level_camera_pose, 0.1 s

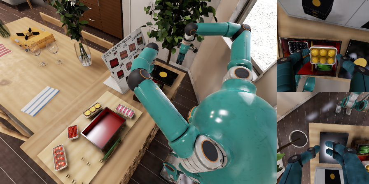R 324 633 773, 1 100 -1, -44 0 -90, 13, tips 0 -16 145, 12 15 147, -12 15 147. L 93 685 640, -1 100 -1, 43 1 90, 67, tips 0 43 145, 12 -41 146, -12 -41 147. Base. Camera 777, 4 79 61, 100 -4 0
R581658443501600499456500410013t500500500i500500500m500500500 L523671410499600499543501590067t500500500i500500500m500500500 B500500500

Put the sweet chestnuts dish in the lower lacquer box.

L523673410501600498544501590052t500491499i500507499m500508499
